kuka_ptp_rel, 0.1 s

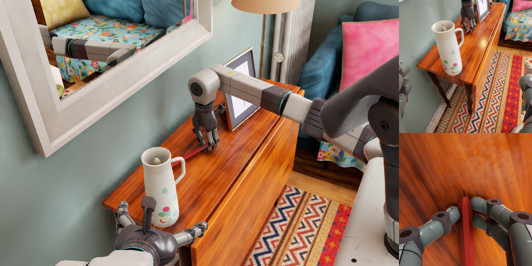R joints 73 49 -40 52 -121 94 12, 693 -512 16, 0 0 -100, -94 33 0, 11, tips 0 -14 145, 12 13 146, -12 14 146. L joints 62 48 -36 130 -101 59 -98, 486 3 281, 36 -80 -48, -93 -35 -11, 126, tips 0 75 145, 12 -74 147, -12 -74 147. Torso joints 132. Camera 184 349 809, 42 -68 -60, -86 -50 -3

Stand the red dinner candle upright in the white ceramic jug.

R: PTP_REL {A1 0.62, A2 0.25, A3 -0.01, A4 0.68, A5 0.12, A6 0.95, A7 0.39}
R: GRIP(0.0)
L: PTP_REL {A1 -0.03, A2 0.03, A3 0.03, A4 0.05, A5 0.01, A6 -0.01, A7 0.01}
